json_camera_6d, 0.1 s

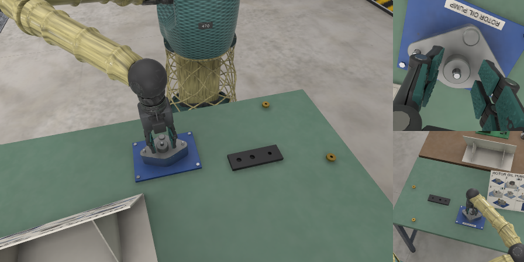R -103 30 711, 3 64 77, 96 -24 17, 48. Camera 664, -2 -63 -78
{"arm": {"position": [-0.103, 0.030, 0.711], "rotation": [-0.290, -0.729, 0.620, 0.957, -0.238, 0.167], "gripper": 0.048}}

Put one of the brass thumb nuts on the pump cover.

{"arm": {"position": [-0.089, 0.012, 0.701], "rotation": [-0.273, -0.733, 0.622, 0.962, -0.226, 0.156], "gripper": 0.048}}
